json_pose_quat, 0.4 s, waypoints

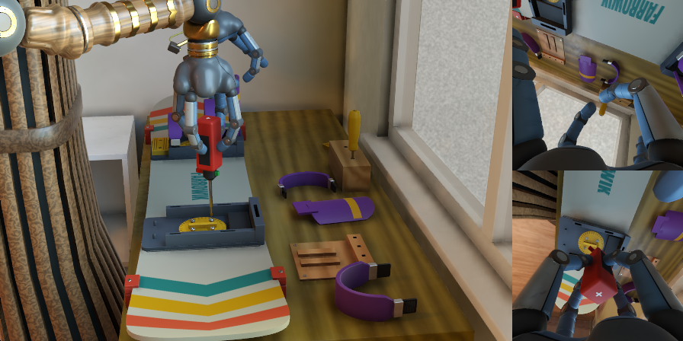R 270 -169 237, 2 -1 -100, 87 -50 2, 35, tips 0 -25 178, 27 0 178, 0 29 178, -27 1 178. L 362 79 288, 41 -23 -88, -77 43 -47, 15, tips 0 17 163, 145 0 158, 0 -17 163, -146 0 158. Base. Camera 233 -1559 743, 9 92 -38, 99 -10 -1
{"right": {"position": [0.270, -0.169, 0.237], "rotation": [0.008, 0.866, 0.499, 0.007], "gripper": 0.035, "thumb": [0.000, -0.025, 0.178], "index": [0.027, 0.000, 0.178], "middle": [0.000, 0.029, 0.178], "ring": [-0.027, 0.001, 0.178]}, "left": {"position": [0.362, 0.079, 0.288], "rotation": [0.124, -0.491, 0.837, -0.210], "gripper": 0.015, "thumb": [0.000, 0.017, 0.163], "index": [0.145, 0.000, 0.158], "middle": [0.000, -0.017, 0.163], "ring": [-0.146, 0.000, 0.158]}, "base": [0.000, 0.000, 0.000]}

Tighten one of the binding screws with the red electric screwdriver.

{"right": {"position": [0.271, -0.167, 0.237], "gripper": 0.020, "thumb": [0.000, 0.005, 0.158], "index": [-0.016, -0.001, 0.147], "middle": [0.001, -0.016, 0.145], "ring": [0.016, 0.000, 0.147]}, "left": {"index": [0.146, 0.000, 0.158], "middle": [0.000, -0.018, 0.163]}}
